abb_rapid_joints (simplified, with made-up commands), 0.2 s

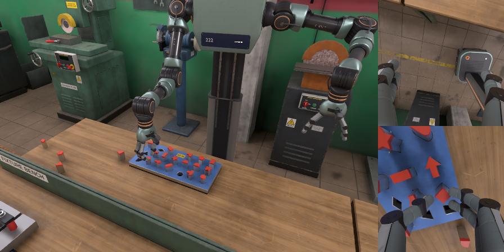R joints 26 -1 70 0 -94 25, 562 -231 68, 3 0 -100, 91 -42 3, 23, tips 0 -20 145, 12 20 147, -12 20 146. L joints -23 84 112 -105 71 -67, 369 466 190, 0 0 -100, 0 -100 0, 126, tips 0 75 145, 12 -74 147, -12 -74 147. Torso joints 909. Base. Camera 1303 161 730, -82 -23 -53, -28 96 0
T_ROB_R: MoveAbsJ [25.7,-0.6,69.9,-0.4,-93.8,25.1], v10, fine, tool0;
T_ROB_R: g_MoveTo 23.1;
T_ROB_R: Set_thumb [0.0,-20.4,145.2];
T_ROB_R: Set_index [11.5,20.0,146.6];
T_ROB_R: Set_middle [-11.5,19.7,146.5];
T_ROB_L: MoveAbsJ [-23.0,83.8,112.3,-104.7,71.2,-66.6], v10, fine, tool0;
T_ROB_L: g_MoveTo 126.1;
T_ROB_L: Set_thumb [0.0,75.1,145.4];
T_ROB_L: Set_index [11.5,-74.1,146.5];
T_ROB_L: Set_middle [-11.5,-74.1,146.5];
Set_torso [909.0];
Set_base [0.0,0.0,0.0];

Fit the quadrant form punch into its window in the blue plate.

T_ROB_R: MoveAbsJ [25.6,2.6,73.3,2.9,-97.4,18.1], v150, fine, tool0;
T_ROB_R: Set_thumb [0.0,-20.6,145.1];
T_ROB_R: Set_index [11.5,19.4,146.5];
T_ROB_R: Set_middle [-11.5,19.1,146.4];
T_ROB_L: MoveAbsJ [-22.8,83.6,112.4,-104.8,71.4,-66.5], v10, fine, tool0;
Set_base [0.0,-0.1,0.0];
